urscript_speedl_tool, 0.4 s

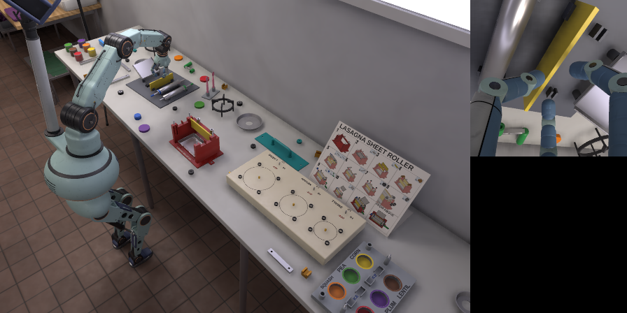R -435 1160 1923, -17 97 16, -69 -24 68, 39, tips 0 -14 146, 30 17 147, -30 17 147. Base. Camera 1250, 0 69 72, 100 0 0

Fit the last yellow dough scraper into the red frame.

speedl(in_tool([0.005, -0.001, 0.068, 0.00, 0.00, 0.00]), a=5)
rq_move(186)
set_thumb([0.000, 0.000, 0.000])
set_index([0.000, 0.000, 0.000])
set_middle([0.000, 0.000, 0.000])
set_base([0.000, 0.000, 0.000])
